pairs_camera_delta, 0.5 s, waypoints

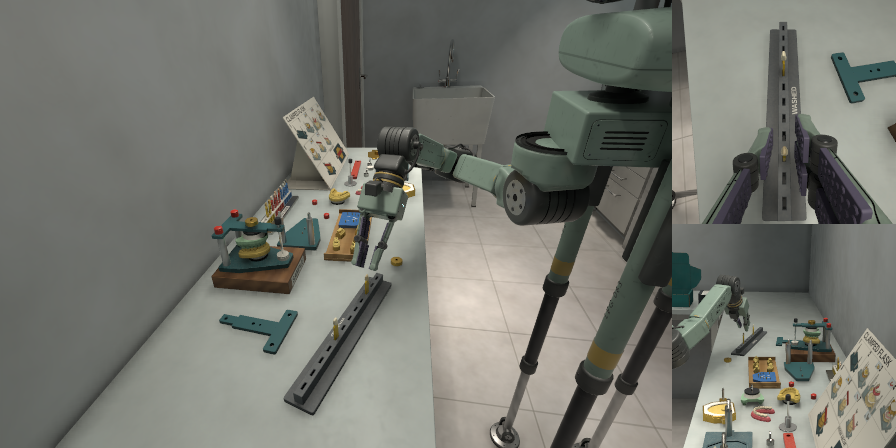R 62 70 685, -27 96 -12, -88 -19 44, 20. Base. Camera 503, -5 -88 -48

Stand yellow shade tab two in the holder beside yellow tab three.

position x=+1 y=+28 z=+15 rotation rx=-0.1 ry=-0.2 rz=-0.2 | base forward=+0 left=+0 turn_left=+0.0
